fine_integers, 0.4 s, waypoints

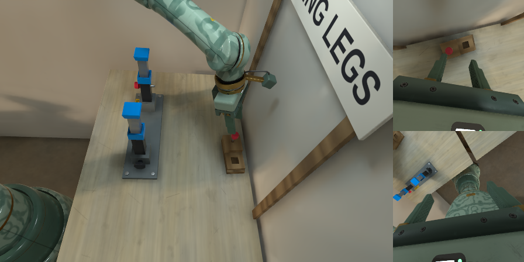R 347 37 546, 0 0 -100, 0 -100 0, 110. L 538 442 160, 31 -2 -95, -5 -100 1, 46. Base. Camera 540 40 654, -14 55 -82, 93 37 9
34680,3738,54602,31414,10,-15,11000,53798,44240,16014,30883,-690,4875,4646,0,0,0

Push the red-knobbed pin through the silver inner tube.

34671,3743,54594,31414,10,-18,11000,53533,46451,11663,31101,155,4891,4646,-4,-3,-2
